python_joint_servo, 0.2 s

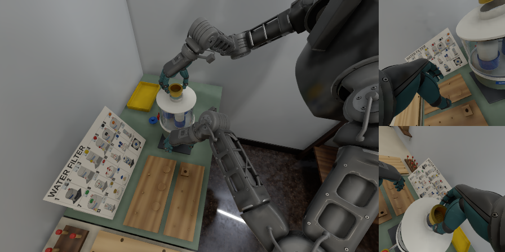R joints 42 14 -48 110 27 -91 29, 510 22 1161, 0 -1 -100, 88 48 0, 52, tips 15 12 124, 21 79 125, 3 79 125, -12 73 122. L joints 28 58 -56 128 20 -76 69, 449 208 1034, 0 0 -100, -100 -9 0, 60, tips 15 -9 125, 21 -84 125, 4 -84 125, -12 -85 122. Torso joints 532. Base. Camera 374 519 1638, 8 -56 -82, -98 -19 3
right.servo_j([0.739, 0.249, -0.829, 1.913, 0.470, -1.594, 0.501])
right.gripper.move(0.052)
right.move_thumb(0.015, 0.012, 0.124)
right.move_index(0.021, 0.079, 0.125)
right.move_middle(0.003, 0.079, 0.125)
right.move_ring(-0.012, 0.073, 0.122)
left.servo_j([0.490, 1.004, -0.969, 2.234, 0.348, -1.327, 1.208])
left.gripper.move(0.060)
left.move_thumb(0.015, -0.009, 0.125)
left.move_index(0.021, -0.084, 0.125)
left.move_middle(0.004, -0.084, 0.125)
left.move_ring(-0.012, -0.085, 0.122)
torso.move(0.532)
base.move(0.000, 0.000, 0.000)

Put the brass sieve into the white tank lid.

right.servo_j([0.720, 0.261, -0.826, 1.925, 0.463, -1.567, 0.502])
right.gripper.move(0.037)
right.move_thumb(0.015, 0.024, 0.123)
right.move_index(0.021, 0.074, 0.125)
right.move_middle(0.004, 0.073, 0.124)
left.move_index(0.021, -0.085, 0.125)
left.move_middle(0.004, -0.085, 0.125)
